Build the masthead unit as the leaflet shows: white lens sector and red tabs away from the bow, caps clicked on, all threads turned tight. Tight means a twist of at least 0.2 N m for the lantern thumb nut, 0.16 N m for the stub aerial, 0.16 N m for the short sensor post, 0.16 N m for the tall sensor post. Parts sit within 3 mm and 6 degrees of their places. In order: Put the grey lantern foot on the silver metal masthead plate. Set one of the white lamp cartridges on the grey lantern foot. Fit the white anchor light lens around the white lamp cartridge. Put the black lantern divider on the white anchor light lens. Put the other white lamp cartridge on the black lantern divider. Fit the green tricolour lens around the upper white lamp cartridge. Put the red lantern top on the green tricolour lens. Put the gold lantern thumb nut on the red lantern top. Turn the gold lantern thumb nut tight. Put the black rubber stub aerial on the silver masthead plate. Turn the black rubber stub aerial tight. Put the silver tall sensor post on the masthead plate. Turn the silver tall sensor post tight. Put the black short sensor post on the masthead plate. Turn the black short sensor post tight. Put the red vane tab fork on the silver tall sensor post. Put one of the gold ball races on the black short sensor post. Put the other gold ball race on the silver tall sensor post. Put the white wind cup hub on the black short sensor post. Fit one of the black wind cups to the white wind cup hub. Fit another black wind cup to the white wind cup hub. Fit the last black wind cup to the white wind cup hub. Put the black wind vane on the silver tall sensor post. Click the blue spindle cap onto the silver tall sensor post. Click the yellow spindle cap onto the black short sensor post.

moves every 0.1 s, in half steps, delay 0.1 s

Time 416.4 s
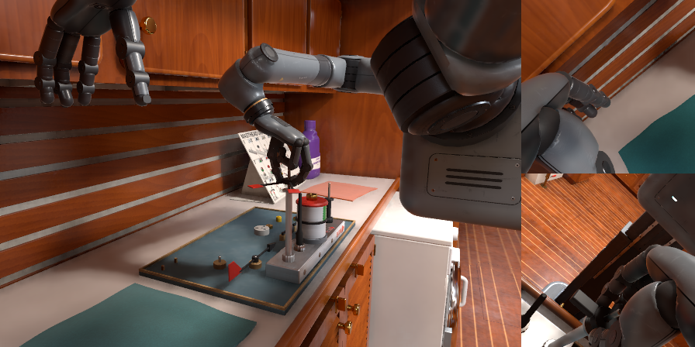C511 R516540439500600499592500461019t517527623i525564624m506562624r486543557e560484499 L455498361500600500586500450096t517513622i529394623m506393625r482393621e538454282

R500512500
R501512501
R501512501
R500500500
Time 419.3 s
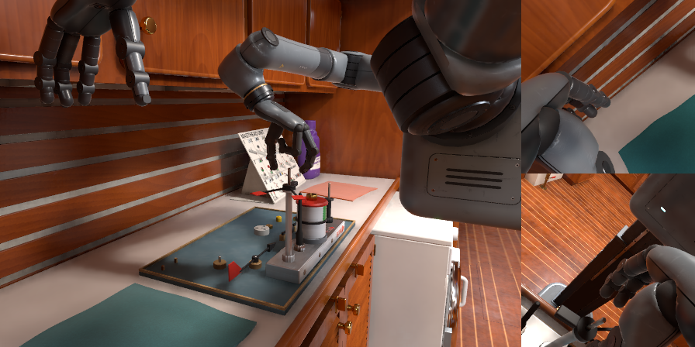C511 R516531439500600499592500461049t516514624i527580625m506580624r487540566e560481499 L455498361500600500586500450096t517513622i529394623m506393625r482393621e538454282

R500488500e501488499
hold
hold
hold
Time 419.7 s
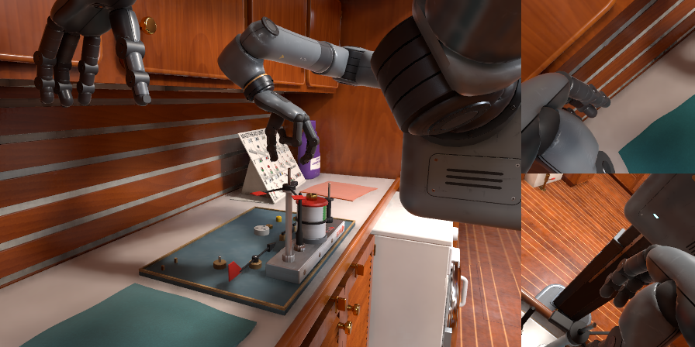C511 R516528439500600499592500461050t516514624i527580625m506580624r487540566e560479499 L455498361500600500586500450096t517513622i529394623m506393625r482393621e538454282

Rt500496500i500504501m500494498
Rt500488501i501513502m500479488
Rt500480500i502520500m500468469
Rt501478498i502519498m500474461
Rm500486470
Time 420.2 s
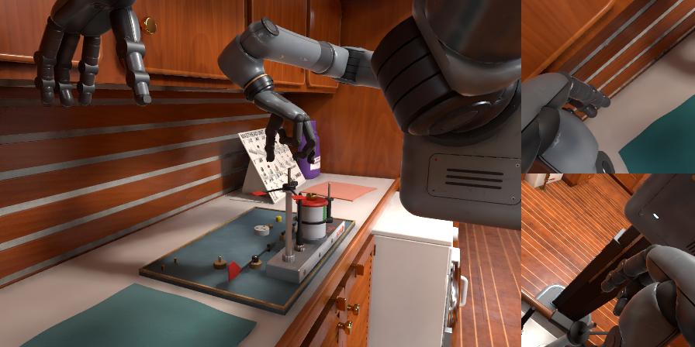C511 R516528439500600499592500461057t516502625i528594626m506558610r487540566e560479499 L455498361500600500586500450096t517513622i529394623m506393625r482393621e538454282

Rm500495485
Rt500497499m500498493
Rm500499494
Rm500500496
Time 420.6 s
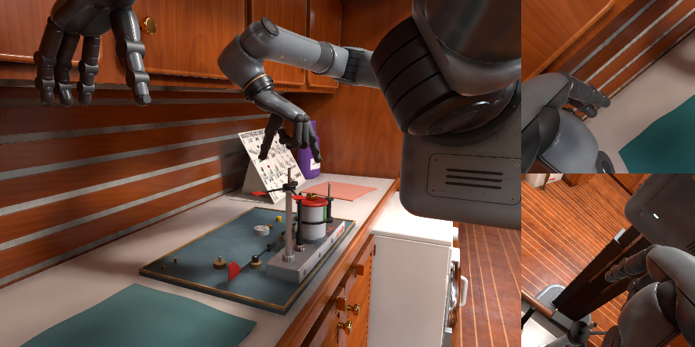C511 R516528439500600499592500461070t517488622i529605624m506544579r487540566e560479499 L455498361500600500586500450096t517513622i529394623m506393625r482393621e538454282

hold
hold
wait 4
R514502524500512500500t500512502i499491501
R529506551500524500500t500517500i499485501
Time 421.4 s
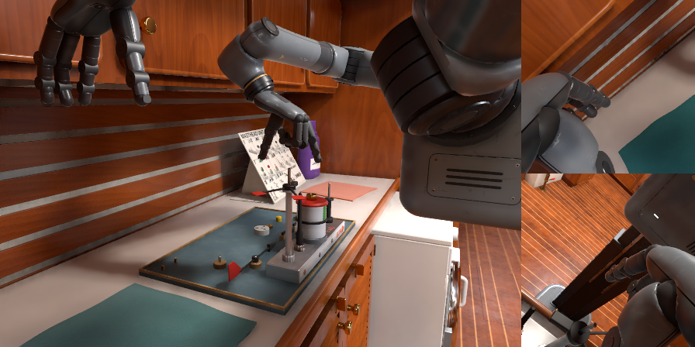C511 R516528440500600499592500461070t517488622i529604624m506544575r487540566e560479499 L455498360500600500586500450096t517513622i529394623m506393625r482393621e538454282

R542524575500534500500t500516497i499486499
R553542590499542499500t500512491i499489492e612504542
R557554600499546499500t500512485i499488485e620502533
R554556603499548499500t500511488i499489486e622500521
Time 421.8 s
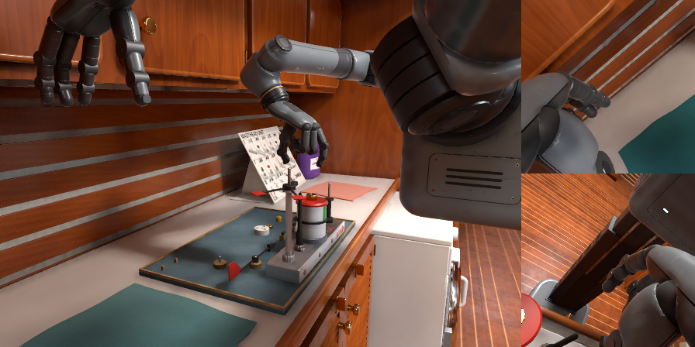C511 R526535456500600499578499437039t517509617i527584620m506544575r487540566e578480506 L455498361500600500586500450096t517513622i529394623m506393625r482393621e538454282

R549558603499550499500t500510493i499490492e606502509
R540558606499550499500t500501500i500499500m500500499e592502501
R528560608500548500500t500502500i500498500m500500499e568504498
R516560611501548499500t500502499i500497499e544506497
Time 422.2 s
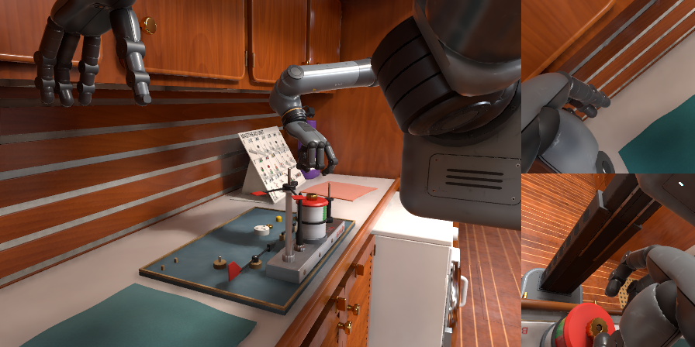C511 R535547479500600497549498413025t517518609i527575610m506544575r487540566e602480509 L455498360500600500586500450096t517513622i529394623m506393625r482393621e538454282

R501560613499548499500t500507498i499493497m500500498r500500498
R487560614499548499500t500500499i500499499m500500501r500500501
R473558608500546500500t500503499i500497499m500500499r500500499
R461558609500548500500t500499500i500502501m500500501r500500501
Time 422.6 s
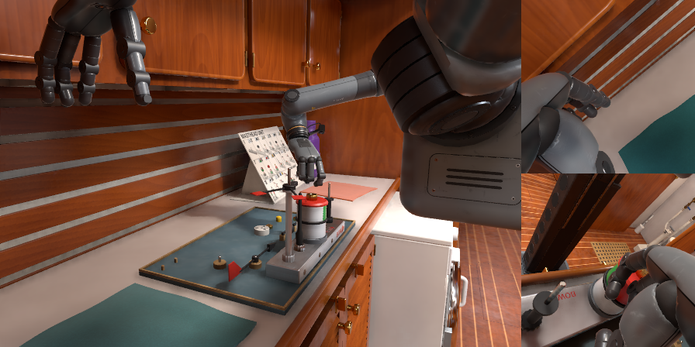C511 R535560503500600496516496401019t517521607i526571608m506544574r487540566e607483509 L455498361499600500586501450096t517513622i529394623m506393625r482393621e538454282

R454558605500548500500m500500501
R452560601501548501500
R454566594501548501500e438546499
R457570581501546501500
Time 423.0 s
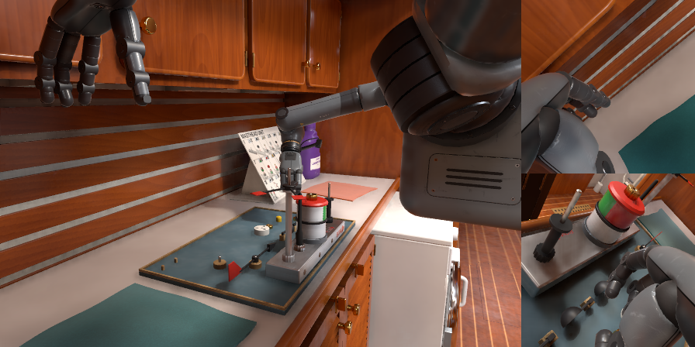C511 R526573526499600495480495402020t517521607i526572609m506544575r487540567e598493510 L455498361499600500586501450096t517513622i529394623m506393625r482393621e538454282

R467570556501538501500
R480566530500530503500
R490542510500518503500
hold
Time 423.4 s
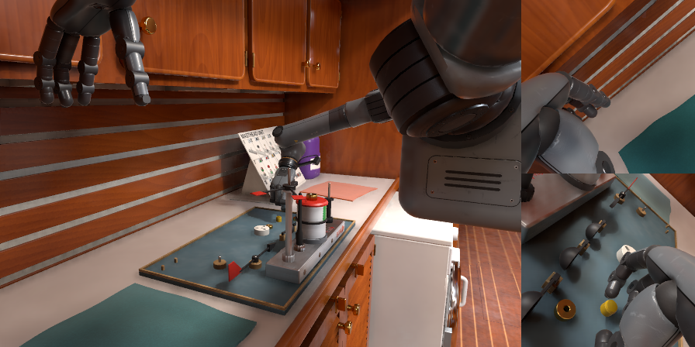C511 R521588537498600495455494411020t517521607i526572609m506544575r487540567e587503509 L455498361500600500586500450096t517513622i529394623m506393625r482393621e538455282

hold
hold
hold
hold
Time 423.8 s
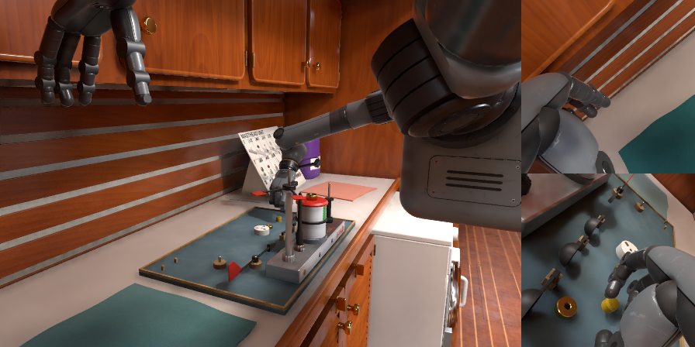C511 R520588537497600495454495411020t517521607i526572609m506544575r487540567e587504509 L455498361500600500586500450096t517513622i529394623m506393625r482393621e538455282

R497500500
hold
R499500499
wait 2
R518502492
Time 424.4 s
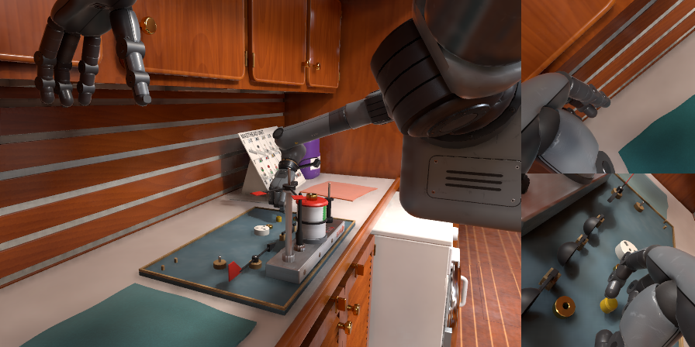C511 R520588537497600495454495411020t517521607i526572609m506544575r487540567e587504509 L455498361500600500586500450096t517513622i529394623m506393625r482393621e538455282

R536506482
R542516482
R535526486t500502500i500497500
R520528494499500499500t500504500i500495500
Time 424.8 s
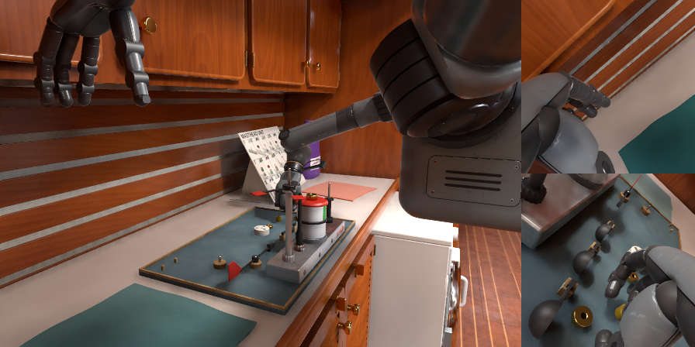C511 R526590534497600496454495411020t517521607i526572609m506544575r487540567e594503510 L455498361500600500586500450096t517513622i529394623m506393625r482393621e538455282

R506524497
R499514499t500503500i500495500e491500497
Ri500495500
Rt500502501i500495500
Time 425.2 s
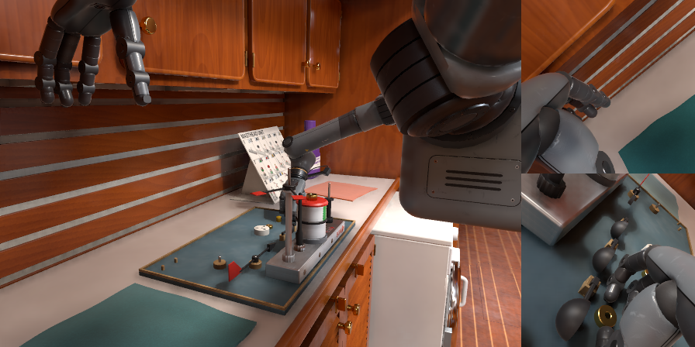C511 R528595533498600495454494411014t517525607i526567609m506544575r487540567e594504510 L455498361500600500586500450096t517513622i529394623m506393625r482393621e538455282

Rt500503500i500495500
Rt500503500i500495500
Rt500502500i500495500
Ri500499499
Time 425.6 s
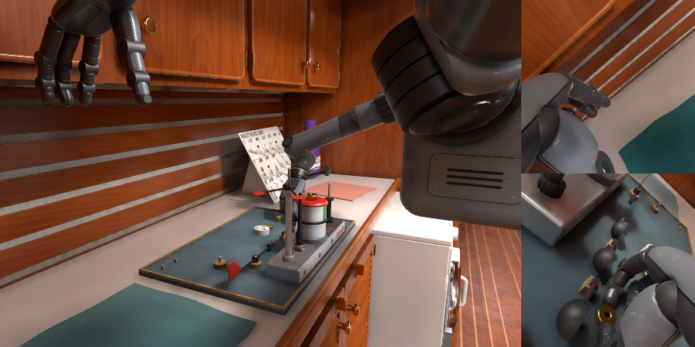C511 R528595533498600495454495411008t517527608i525560609m506544575r487540567e594504510 L455498361500600500586500450096t517513622i529394623m506393625r482393621e538454282

Rt501503499i500497498m500500497r500500498
Rt501505498i500495497r500500497
Rm500500497
Rt500506498i499493497m500500497r500500497
Rm500500497r500500497
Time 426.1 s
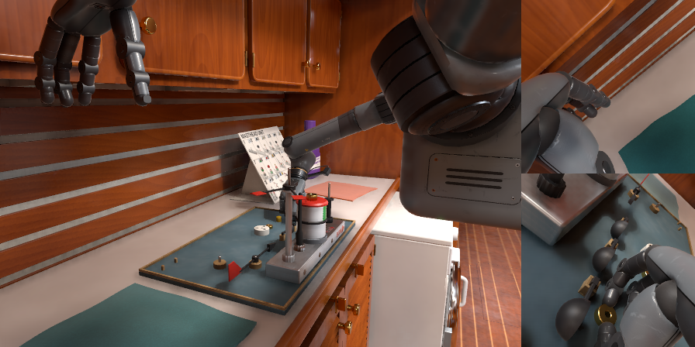C511 R528595533498600495454495411007t518529607i525560609m506544572r487540564e594504510 L455498361500600500586500450096t517513622i529394623m506393625r482393621e538454282

Rm500500497r500500497
R503500500t501506498m500500497r500500497
hold
R501502501m500500497r500501497
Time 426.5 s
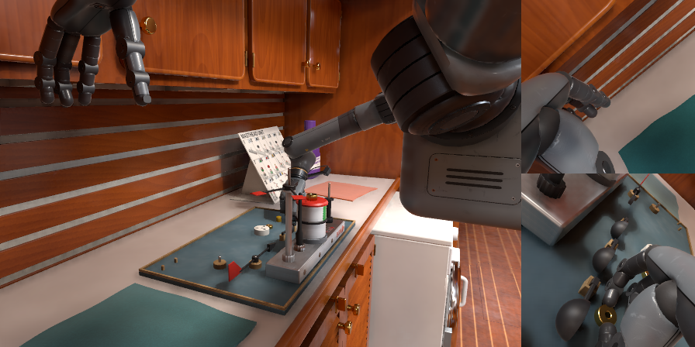C511 R528595533498600495454495411007t517529608i525560609m506544568r487540560e594504510 L455498361500600500586500450096t517513622i529394623m506393625r482393621e538454282

hold
Rm500500497
R501486499500502500500m500501498r500501499
R503460497500508500500
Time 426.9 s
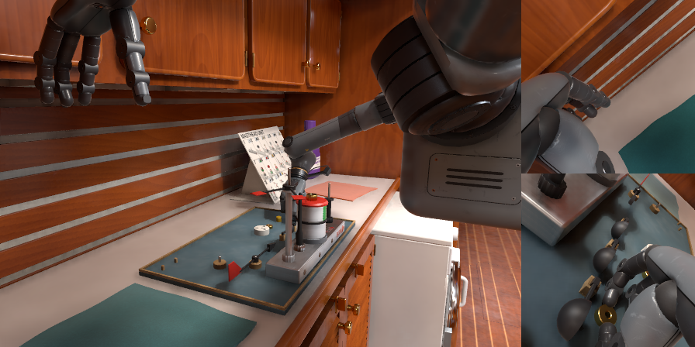C511 R528595533498600495454495411007t517529608i525560609m506544565r487541558e594504510 L455498360500600500586500450096t517513622i529394623m506393625r482393621e538454282

R508432488501516501500
R519414474500524500500
R530404459500528500500
R538404445500530500500
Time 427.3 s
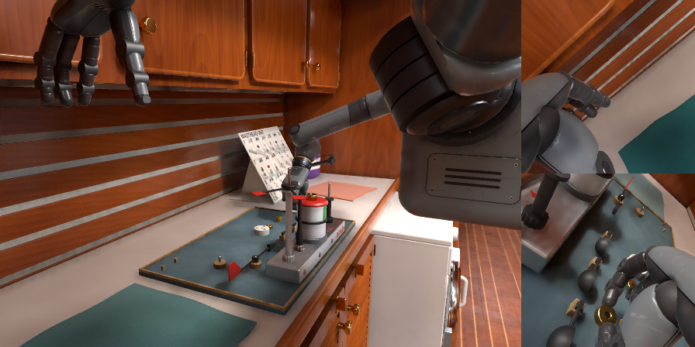C511 R530582530498600496445495417007t517529608i525560609m506545564r487542557e605494510 L455498361500600500586500450096t517513622i529394623m506393625r482393621e538454282

R543410436499530501500
R549416430499530501500
R549424430499528501500
R545432435497526500500
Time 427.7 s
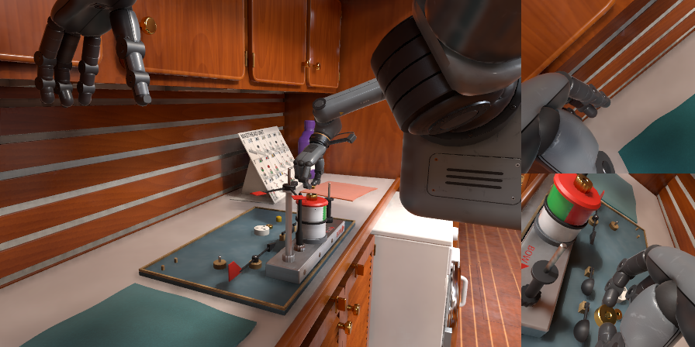C511 R539563518496600497427496431007t517529608i525560609m506545564r487542557e626476503 L455498361500600500586500450096t517513622i529394623m506393625r482393621e538454282

R535446445497522500500
R528462458499516499500
R516478474500510500500
R507492490
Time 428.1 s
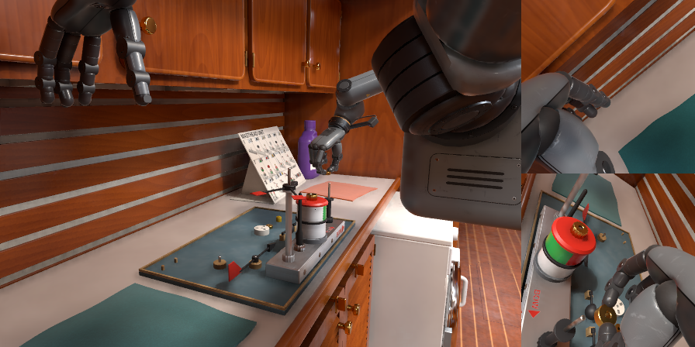C511 R547551505496600498417495444007t517529608i525560609m506545564r487542557e639465491 L456498360500600500586500450096t517513622i529394623m506393625r482393621e538454282

Re503506500
hold
hold
R501500499499500499500
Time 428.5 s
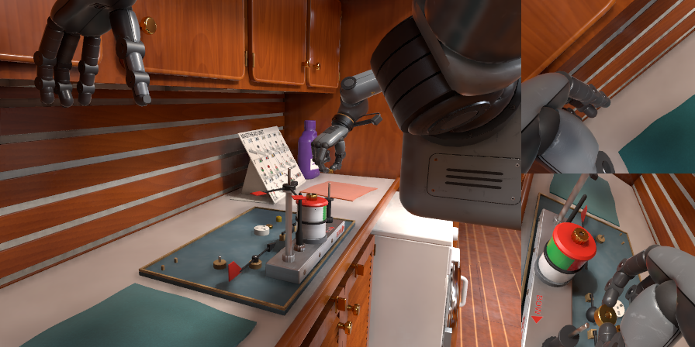C511 R548550504495600498416495446007t517529608i525560609m506545564r487542557e641465489 L455498361500600500586500450096t517513622i529394623m506393625r482393621e538454282

hold
hold
R499514499
R497530497499500501500
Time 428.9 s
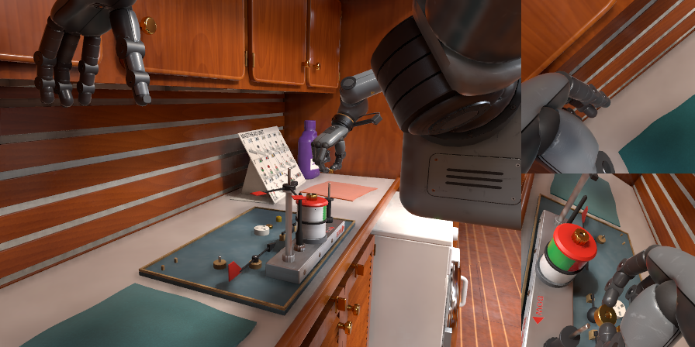C511 R548550504496600497416495446007t517529608i525560609m506545564r487542557e641465489 L455498361500600500586500450096t517513622i529394623m506393625r482393621e538454282

R499532499
R500524500
R500512500
hold
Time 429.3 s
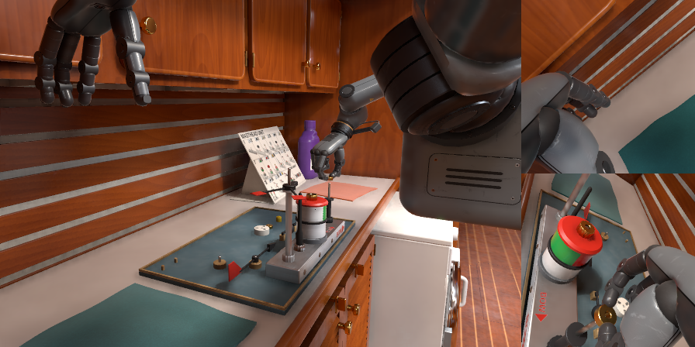C511 R548556504495600497416494446007t517529608i525560609m506545564r487542557e639466491 L455498361500600500586500450096t517513622i529394623m506393625r482393621e538454282

hold
R501500499
R500502500
R500504500
R500504500
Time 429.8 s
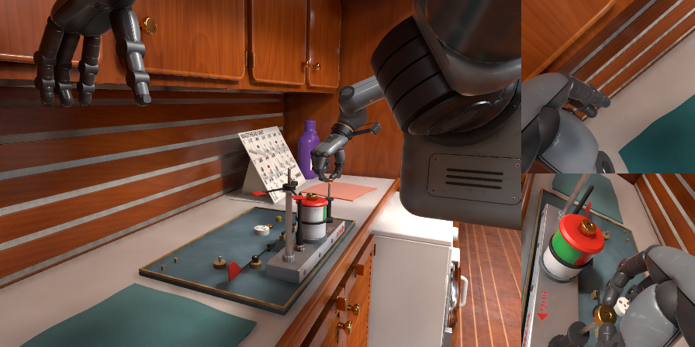C511 R548556504495600497416494446007t517529608i525560609m506545564r487542557e639466492 L455498361500600500586500450096t517513622i529394623m506393625r482393621e538454282

R500504500
R500504500
R500504500
R501504499
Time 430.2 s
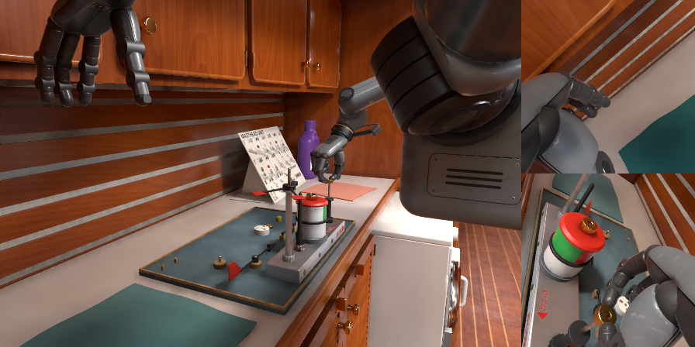C511 R548557504495600497416494446007t517529608i525560609m506545564r487542557e639466492 L455498361500600500586500450096t517513622i529394623m506393625r482393621e538454282

R500506500
R500508500
R500510500
R500510500
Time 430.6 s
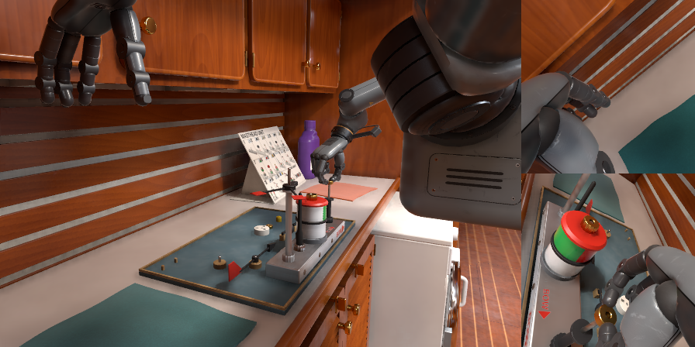C511 R548558504495600497416494446007t517529608i525560609m506545564r487542557e638467492 L455498361500600500586500450096t517513622i529394623m506393625r482393621e538454282

R499512499
R499512499
R500510500
R500510500
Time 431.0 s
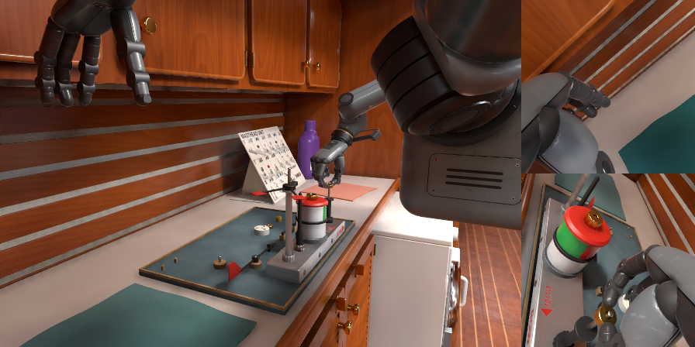C511 R548561504495600497416494446007t517529608i525560609m506545564r487542557e637467493 L455498361500600500586500450096t517513622i529394623m506393625r482393621e538454282

R499512499
R499512499
R500498500
hold
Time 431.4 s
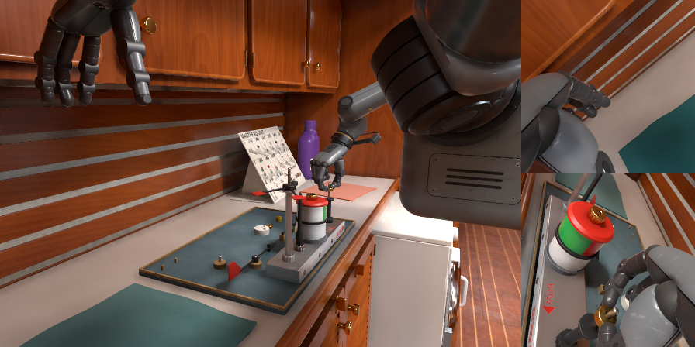C511 R548563504495600497416494446007t516529608i525560609m506545564r487542557e637468494 L455498361500600500586500450096t517513622i529394623m506393625r482393621e538454282

hold
hold
hold
hold
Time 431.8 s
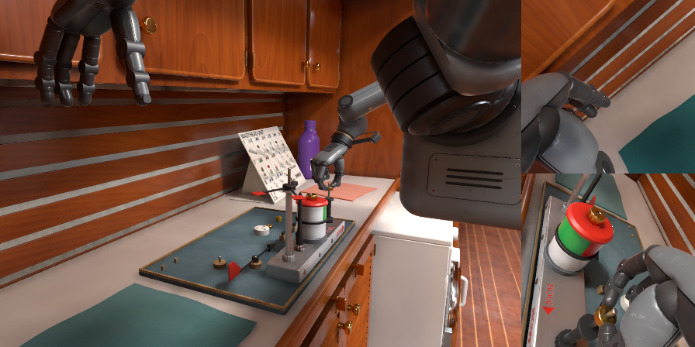C511 R548563504495600497416494446007t516529608i525560609m506545564r487542557e637468494 L455498361500600500586500450096t517513622i529394623m506393625r482393621e538454282

hold
Rt503506498r500501499
hold
R500504500
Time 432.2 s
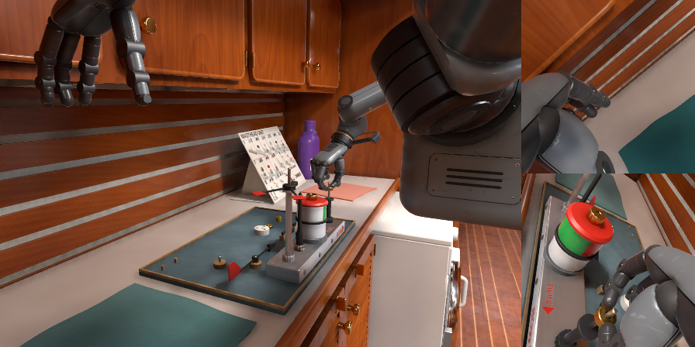C511 R548563504495600497416494446007t517529608i525560609m506545564r486543557e637468494 L455498361500600500586500450096t517513622i529394623m506393625r482393621e538454282

R499508499
R500510497
R501512499
R500512500
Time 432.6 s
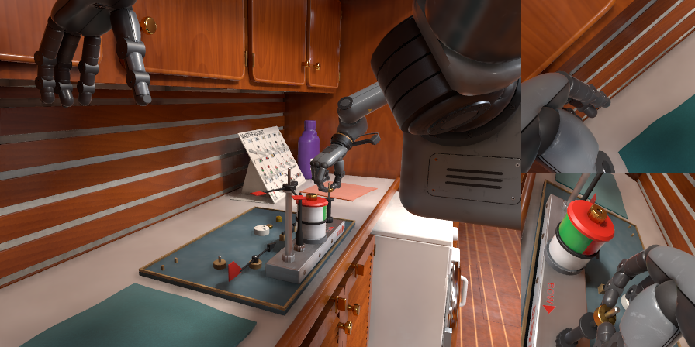C511 R548564504495600497416494446007t518528608i525560609m506545564r486543556e637468494 L455498361500600500586500450096t517513622i529394623m506393625r482393621e538454282

R499512499
R499512499
R501512499
R501510499
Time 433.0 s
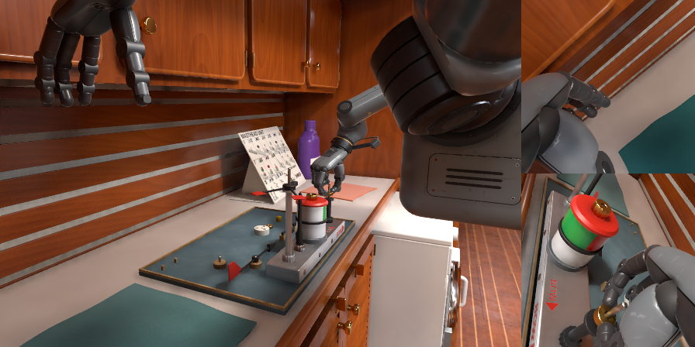C511 R548567504495600497416494446007t518528608i525560609m506545564r486543556e636469495 L455498361500600500586500450096t517513622i529394623m506393625r482393621e538454282

R499510499
R499512499
R501512499
R500498500
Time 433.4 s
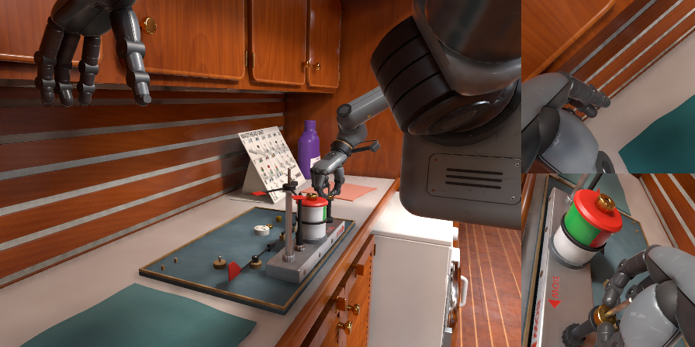C511 R548569504495600497416494446007t518529608i525560609m506545564r486543556e635470496 L455498361500600500586500450096t517513622i529394623m506393625r482393621e538454282

R499498499
hold
hold
hold
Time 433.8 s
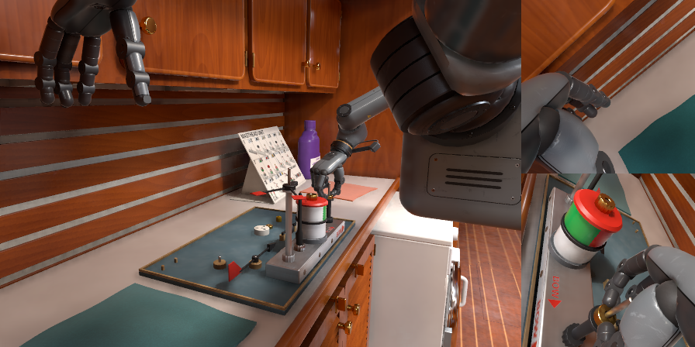C511 R548569504495600497416494446007t518529608i525560609m506545564r486543556e635470496 L455498361500600500586500450096t517513622i529394623m506393625r482393621e538454282

hold
Rt500504498i499495497
Rt500501499i500498499
Rt500499500i500501500
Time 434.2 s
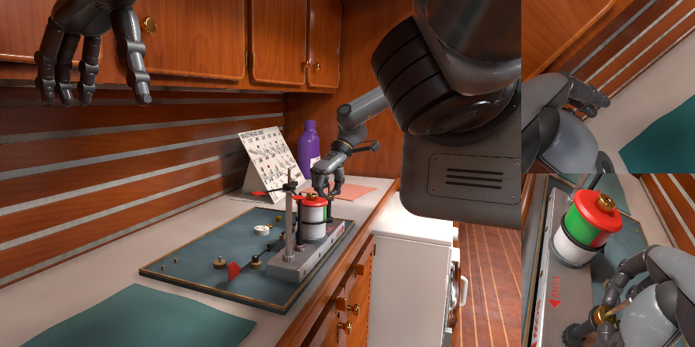C511 R548569504495600497416494446007t518529608i525560609m506545564r486543556e635470496 L455498361500600500586500450096t517513622i529394623m506393625r482393621e538454282

Rt500498500i500501500
Rt500498500i500502500
Rt500497500i500502500
Rt501494500i501507500m500500502r500499502
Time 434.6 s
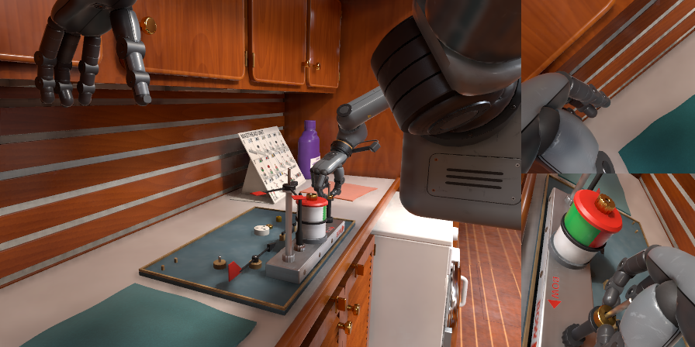C511 R548569504495600497416494446011t517526608i525562609m506545564r486543556e635470496 L455498361500600500586500450096t517513622i529394623m506393625r482393621e538454282

Rt500492500i501509500m500499505r500498506
Rt500495500i501507500m500500506r500497506
Rt499500500m500500506r500498506
Rt500503500m500500506r500499505
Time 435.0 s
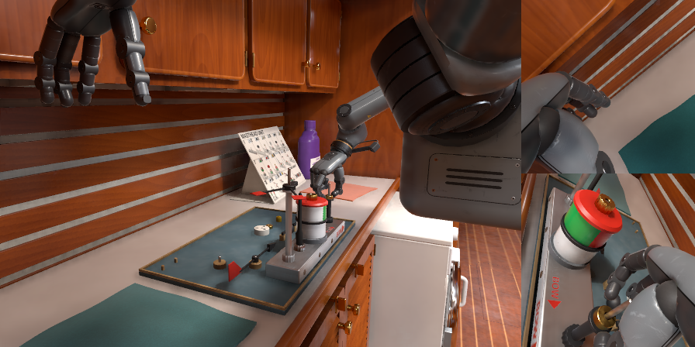C511 R548569504495600497416494446022t518519608i526571609m506544569r487540562e635470496 L455498361500600500586500450096t517513622i529394623m506393625r482393621e538454282

hold
R499498501t500500499i500501500m500500503
R485488508499506499500t500499500r500500501
R464482518496516496500
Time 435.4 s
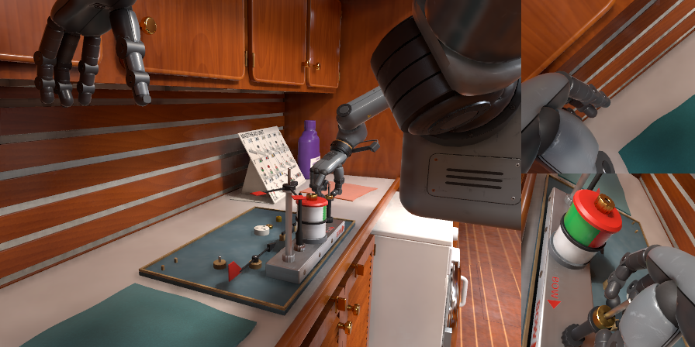C511 R547568504496600497416494446020t518521607i526571609m506544574r487540566e635470496 L455498361500600500586500450096t517513622i529394623m506393625r482393621e538454282

R437506532493528493500
R417538542488540492500
R405558548486546492500
R403562551486548492500
